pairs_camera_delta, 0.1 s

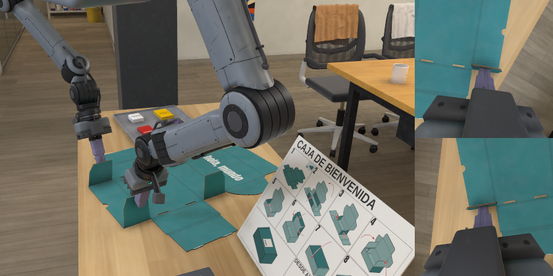R -172 161 1153, -25 67 70, 83 -23 51, 0. L -322 66 1350, 22 97 6, -83 22 -52, 0. Base. Camera 706, 2 -91 -42

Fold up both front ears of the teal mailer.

R: position x=-13 y=+0 z=+22 rotation rx=+0.1 ry=-0.1 rz=+0.2 grip=+1 | L: position x=+13 y=+18 z=-14 rotation rx=-0.1 ry=+0.1 rz=-0.2 grip=+5 | base forward=+0 left=+0 turn_left=+0.0
